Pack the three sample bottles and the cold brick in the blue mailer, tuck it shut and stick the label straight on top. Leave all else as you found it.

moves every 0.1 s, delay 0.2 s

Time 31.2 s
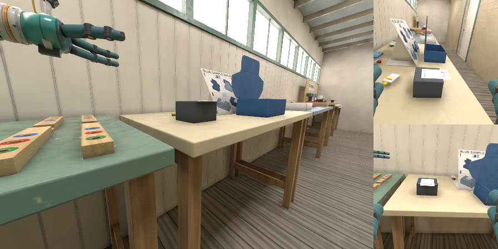C511 R583472282444506583582488556126t500425646i512574647m488574647e617501167 L454470338586506551551494414126t500575645i512426647m488426647e359479250

hold
R500497500 L500497500
R500491499501500500500e500494500 L500491499e501503501
R499482497502499500500e501471491 L500484499e502502502
R499478499501499500500e504434481 L500477499501500500500e503497503
R500475501499500500500e506446490 L499473500e503492504
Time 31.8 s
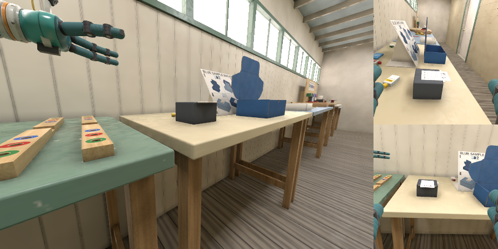C511 R583470281444505582581487557126t500425646i512574647m488574647e617499166 L454468337586506551551494414126t500575645i512426647m488426647e359483251

R501475501e504481503 L500473500e503489504
R501476501e503499508 L501476500e503488503
R501477500e502499508 L500477500e503487502
R500477499500501500500e501498509 L499477500e503487502
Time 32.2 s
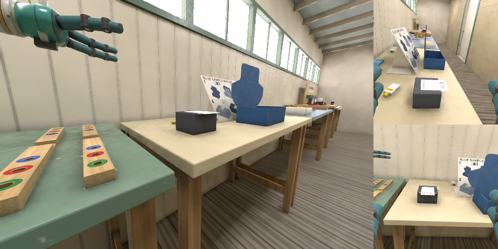C511 R583469281444506582581487557126t500425646i512574647m488574647e619494164 L454466336586506551551494414126t500575645i512426647m488426647e360488251

R500479500e501498509 L499478500e503488501
R500480500e501499511 L500479500e504489501
R500480500e500501513 L500481500e505490502
R500484501e498503514 L500485501e506493501
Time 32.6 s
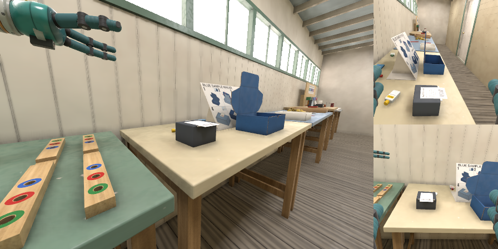C511 R583470279444505583582487556126t500425646i512574647m488574647e620504167 L454467335586506551551494414126t500575645i512426647m488426647e362493251

R501492501499500500500e495508514 L500493502e507499500
R501499501e495511512 L500501502499500500500e505504501
Re498508507 Le502504501
hold
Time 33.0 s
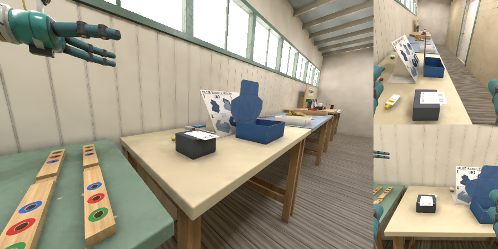C511 R583474278444506582582488557126t500425646i512574647m488574647e618516171 L454472334586506551551494414126t500575645i512426647m488426647e364501250

hold
hold
L491504501499500501500
L479510502498500503500t500499500i500501500m500501500
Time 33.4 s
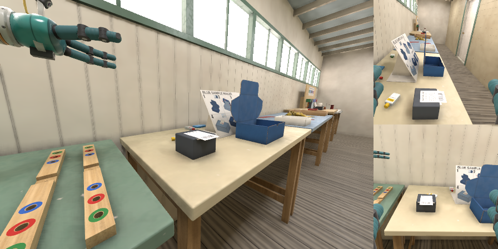C511 R583474279444506583582487556126t500425646i512574647m488574647e618516172 L454472334586506551551494414126t500575645i512426647m488426647e364501250

L466517504496499507500t500496501i500504501m500504501
L458521506493498512500t500497500i500503500m500503500
L454524506490497515500t500496501i500503501m500503501
L454525506490497516500t500499499i500501499m500501499
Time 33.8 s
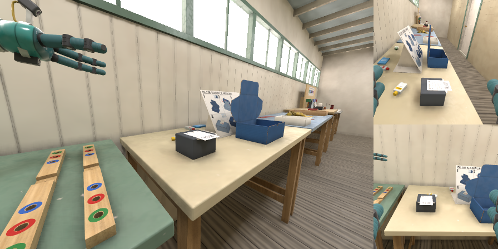C511 R583474279444506583582487556126t500425646i512574647m488574647e618516172 L441479336584518551553494415126t500572646i512429647m488429647e363501246

L454525505490498516500t500497501i500502501m500502501
L454525505490498516500t500499499i500502499m500502499
L454526505490497516500t500497501i500502501m500502501
L454527505490497516500t500492502i500506502m500506502
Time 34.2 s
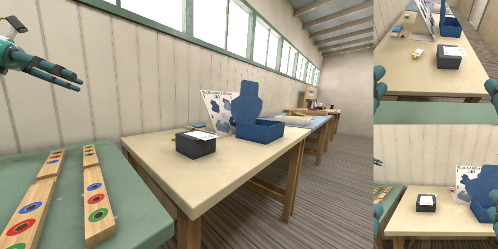C511 R583474279444506583582487556126t500425646i512574647m488574647e618516172 L420491339575545549557495418122t500570646i512431647m488431647e360492243

L455527504490497516500t500499500i500501500m500501500
L455526503490497516500t500495501i500505501m500505501
L455526503490498516500t500502498i500499498m500499498
L458524503491498515500t500499500i500500499m500500499
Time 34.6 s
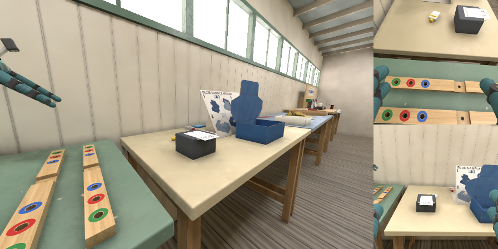C511 R583474279444506583582487556126t500425646i512574647m488574647e618516172 L400503341559567544562497421114t500566647i512435648m488435648e359483243

L466519503493498512500t500492501i500505501m500505501
L476513502495498508500t500499500i500501500m500501500
L488507501497499505500t500494501i500505501m500505501
Lt500505498i500498498m500498498
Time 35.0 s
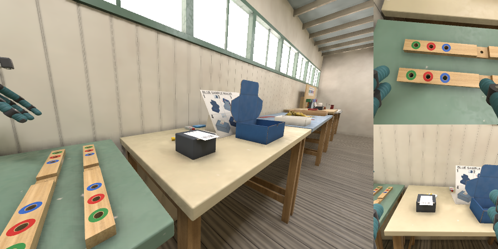C511 R583474279444506583582487556126t500425646i512574647m488574647e618516172 L385512342546581537564500423106t500561647i512437648m488437648e359478247

Li500497499m500497499
hold
hold
Lt500501500 B503498500
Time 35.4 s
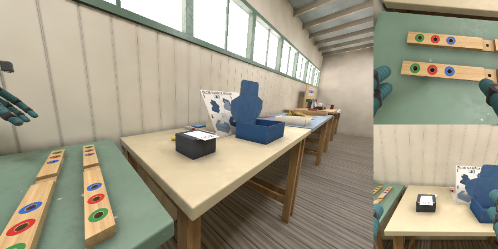C511 R583474279444506583582487556126t500425646i512574647m488574647e618516172 L384513342544582536564500423112t500565646i512436647m488436647e359477247

B507495499
B512491499
L501500501 B517487499
B523484498
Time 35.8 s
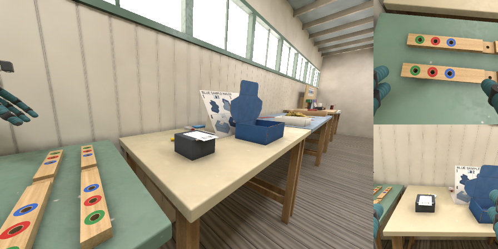C511 R583474278444506583582487556126t500425646i512574647m488574647e618516172 L384513342544582537564500423114t500566646i512435647m488435647e360477247

B527480497
B531477497
B535475497
B539472497
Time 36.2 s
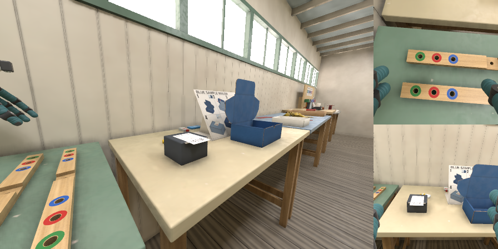C511 R583474278444506583582487556126t500425646i512574647m488574647e618516172 L384513342544582536564500423114t500566646i512435647m488435647e359477247

B542469496
B545467496
B548465496
B550464496
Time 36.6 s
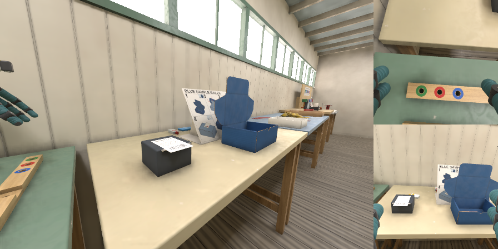C511 R583474278444506583582487556126t500425646i512574647m488574647e618516172 L384513342544582537564500423114t500566646i512435647m488435647e359477247

B551463495
B552462495
B552461495
B553461495
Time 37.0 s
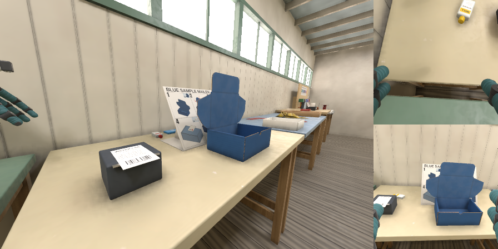C511 R583474278444506583582487556126t500425646i512574647m488574647e618516172 L384513342544582536564500423114t500566646i512435647m488435647e359477247

B553461495
B552462496
B550464496
B548465496
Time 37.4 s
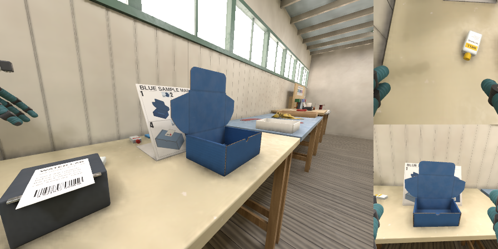C511 R583474279444506583582487556126t500425646i512574647m488574647e618516172 L384513342544582536564500423114t500566646i512435647m488435647e359477247

B546466496
B544468496
R500500500 B541471496
B537473496
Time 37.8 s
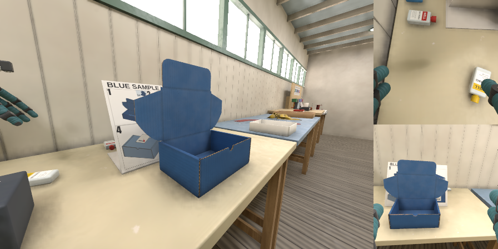C511 R583474279444506583582487556126t500425646i512574647m488574647e618516172 L384513342544582536564500423114t500566646i512435647m488435647e359477247

B532476497
B528479498
B524482498
B520486498
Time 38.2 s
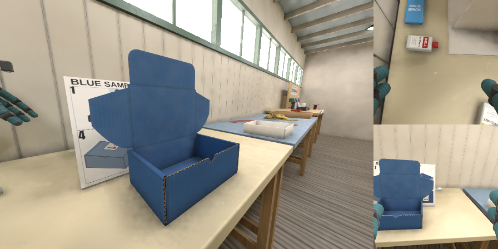C511 R583474279444506583582488556126t500425646i512574647m488574647e618516172 L384513342544582536564500423114t500566646i512435647m488435647e359477247

B515490499
B510493499
B505496499
hold
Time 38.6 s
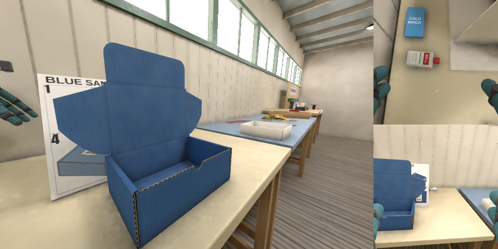C511 R583474279444506582582488556126t500425646i512574647m488574647e618516172 L384513342544582536564500423114t500566646i512435647m488435647e359477247

hold
hold
hold
hold
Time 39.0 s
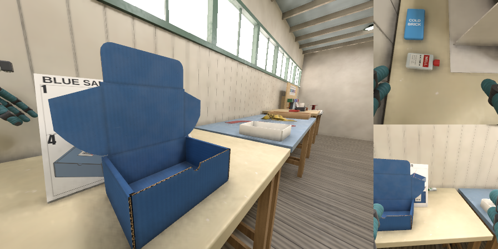C511 R583474279444506583582487556126t500425646i512574647m488574647e618516172 L384513342544582536564500423114t500566646i512435647m488435647e359477247

L502506505500501500500
L503514510501502501500
L504522516502505501500
L505527521503507502500
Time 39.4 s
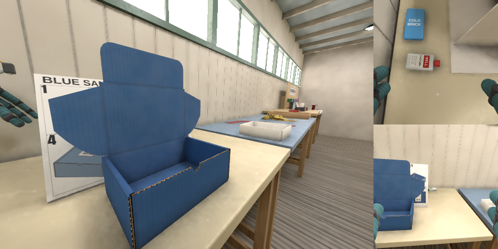C511 R583474279444506583582487556126t500425646i512574647m488574647e618516172 L385516344544582536563501422114t500566646i512435647m488435647e360479249

L506530523503508502500
L506529522503506502500
L505523517502503501500
L503515511500501501500
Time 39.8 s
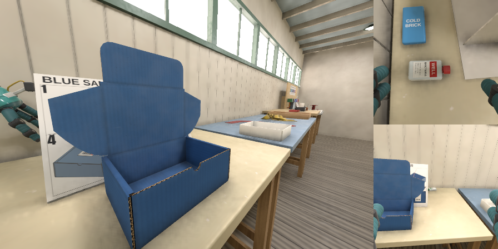C511 R583474279444506583582487556126t500425646i512574647m488574647e618516172 L387528354546582535554506416114t500566646i512435647m488435647e365488259

L501508505
hold
hold
L500500500
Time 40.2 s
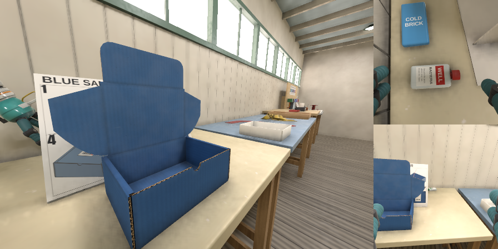C511 R583474279444506583582487556126t500425646i512574647m488574647e618516172 L388533357546582534553506415114t500566646i512435647m488435647e367491262

L500501501t500499500
L503508503t500495501i500502501m500502501
L505515504t500498500i500503500m500503500
L507518505t500497500i500502500m500502500
L507517505t500495501i500504501m500504501
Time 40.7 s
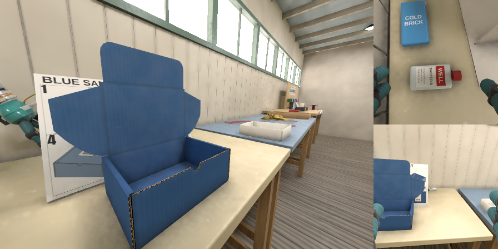C511 R583474279444506583582487556126t500425646i512574647m488574647e618516172 L389536357545582534553506415110t500563646i512436647m488436647e368493263

L506516504t500499500i500500499m500500499
L504514504t500498500i500502500m500502500
L504513504t500501499i500500499m500500499
L505512503t500498499i500504499m500504499
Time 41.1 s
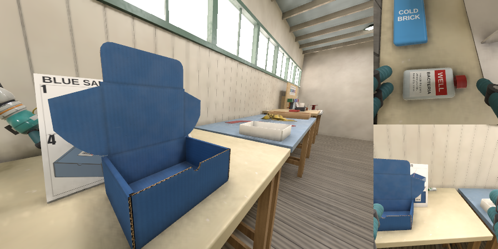C511 R583474279444506583582487556126t500425646i512574647m488574647e618516172 L392543359546582534553506415105t500561646i512438647m488438647e370496265

L503507502t500499500i500501500m500501500
Lt500493501i500506501m500506501
Lt500499500i500502500m500502500
Lt500496501i500506501m500506501
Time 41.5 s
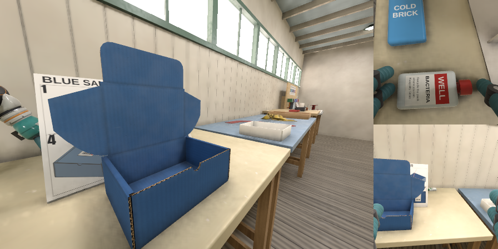C511 R583474279444506583582487556126t500425646i512574647m488574647e618516172 L393546360546582534553506415101t500559646i512441647m488441647e371498266

Lt500497499i500505499m500505499
Lt500492499
Li500503499m500503499
Lt500501500i500505500m500504500
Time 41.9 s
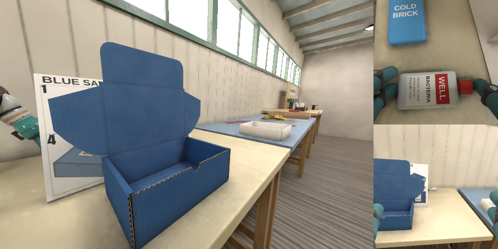C511 R583474279444506583582487556126t500425646i512574647m488574647e618516172 L393546360545582534553506415089t500553646i512447647m488448647e371498266

Lt500500501
Lt500495501i500509501m500508501
Lt500487501i500510501m500509501
L500501500t500487500
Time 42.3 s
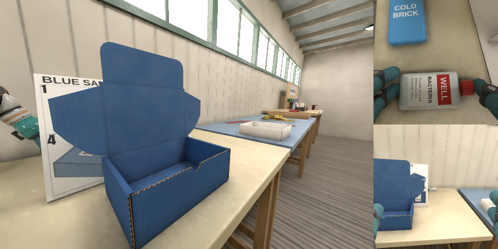C511 R583474279444506583582487556126t500425646i512574647m488574647e618516172 L393546360545582534553506415086t500553646i512450647m488451647e371498266

Lt500485500i500511500m500510500
Lt500485499
L500501500m500511499
Li500512500
L500499500
L499491498t500487500i500511500m500510500
L497480496t500488500i500510500
L496466494500500499500t500490500i500503500m500510500
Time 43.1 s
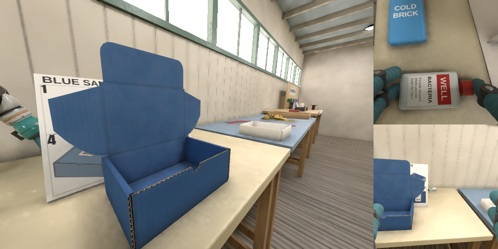C511 R583474279444506583582487556126t500425646i512574647m488574647e618516172 L393546360545582534553506415084t500551646i512451647m488451647e370497265

L496456493498499498500t500494500i500498500m500509500
L496451493497498497500t500496500i500497500m500507500
L496453493496497497500t500497500i500496500m500506500
L496463494t500498500i500496500m500505500
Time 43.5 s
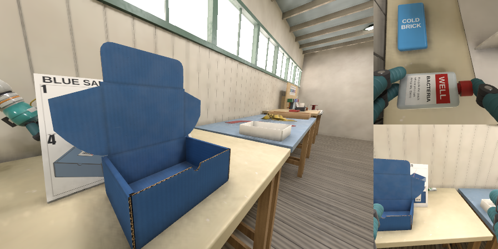C511 R583474279444506583582487556126t500425646i512574647m488574647e618516172 L392530358546582534554504416082t500551646i512455647m488449647e367489264

L497475495t500499500i500496500
L499488497t500498500i500498500
L500496500t500496500i500501500m500506500
Lt500494500i500503500m500507500
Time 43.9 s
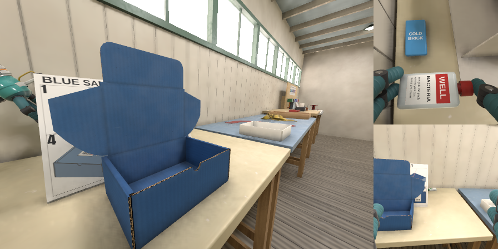C511 R583474279444506583582487556126t500425646i512574647m488574647e618516172 L390516355547582532556500417084t500552645i512452647m488449646e366483263

L500500500t500492500i500504500m500508500
Lm500509500
Lt500491500i500504500m500510500 B500498503
Lt500492500 B501495509
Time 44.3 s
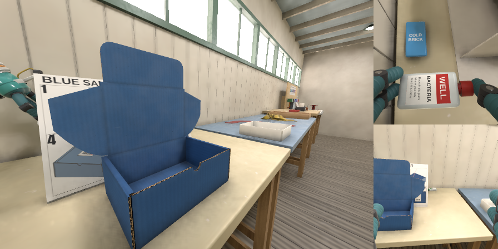C511 R583474279444506583582487556126t500425646i512574647m488574647e618516172 L390516355547582532556500417083t500551645i512453647m488450646e366483263

Lt500493500i500501500m500509500 B502491515
Lt500494500i500499500m500508500 B503488521
Lt500496500i500498500m500507500 B504484527
Lt500497501 B505481533
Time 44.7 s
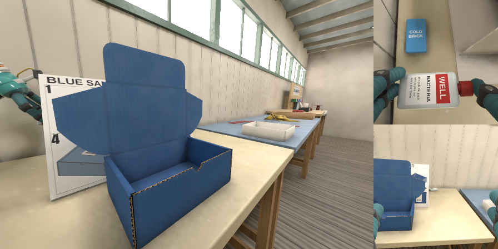C511 R583474279444506583582487556126t500425646i512574647m488574647e619516173 L390516355548582532556500417082t500551645i512455647m488449646e367483262

Li500498500m500506501 B506478538
Lt500498500i500498500m500506500 B507475543
Lt500497500 B508472548
Lt500495500i500499500m500508500 B508470552
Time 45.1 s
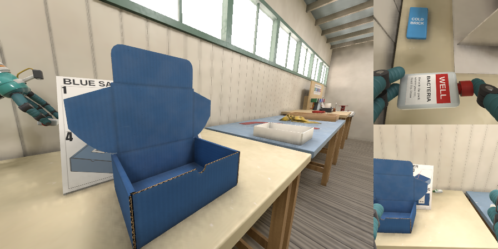C511 R583474279444506583582487556126t500425646i512574647m488574647e620516174 L390516355548582532556500417083t500552646i512454647m488449647e367483261

Lt500493500i500501500 B509468555
B510466559
B510464562
Lt500495500m500507500 B511463563
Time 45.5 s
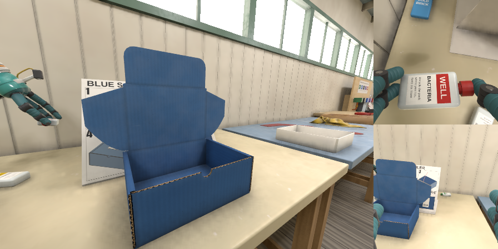C511 R583474279444506583582487556126t500425646i512574647m488574647e621516175 L390516355548582532556500417083t500552645i512453647m488450646e367483260

B511463564
B511463565
B511462566
B511462566
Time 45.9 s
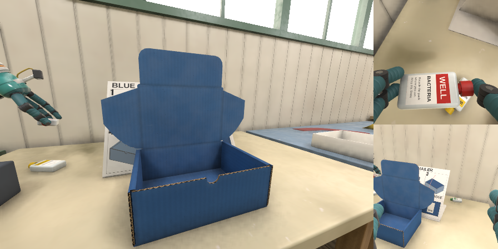C511 R583474279444506583582487556126t500425646i512574647m488574647e621516175 L390515355547582532556500417083t500552645i512453647m488450646e367483260

B511463565
B511464563
B510465560
B510466558
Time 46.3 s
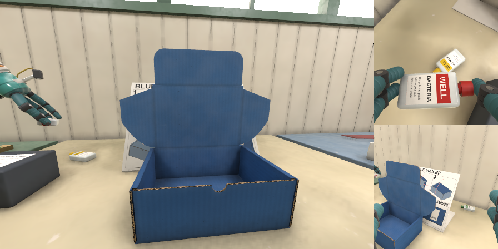C511 R583474279444506583582487556126t500425646i512574647m488574647e621516175 L390515355547582532556500417083t500552645i512453647m488450646e367483260

B509468555
B508471551
B507473546
B507476542
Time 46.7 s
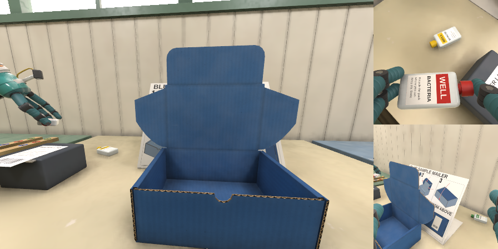C511 R583474279444506583582487556126t500425646i512574647m488574647e620516174 L390515355547582532556500417083t500552645i512453647m488450646e366483261

B506479537
B505482532
B504485526
B503488520
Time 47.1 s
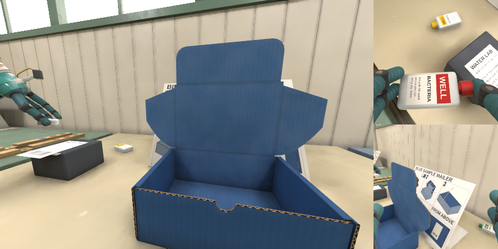C511 R583474279444506583582488556126t500425646i512574647m488574647e619516173 L390516355547582532556500417083t500552645i512453647m488450646e366483262

B502492514
B501495507
hold
hold
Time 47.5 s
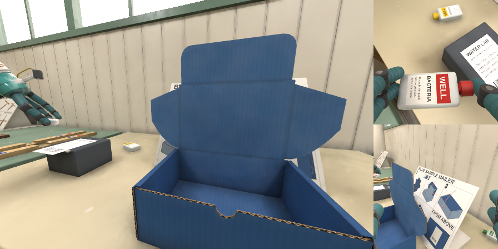C511 R583474279444506583582488556126t500425646i512574647m488574647e618516172 L390515355547582532556500417083t500552645i512453647m488450646e366483263

hold
hold
hold
R505506507 L510500495
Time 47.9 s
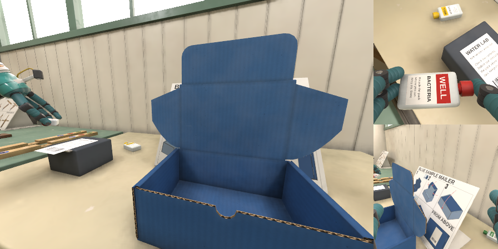C511 R583474279444506583582487556126t500425646i512574647m488574647e618516172 L390516355547582532556500417083t500552645i512453647m488450646e366483263

R511514514 L522500489
R517521522498501499500 L534500481
R521526529495504499500t500501500 L542500475500501500500
R522528533492507498500t500504501i500497501m500497501 L546500471500505500500
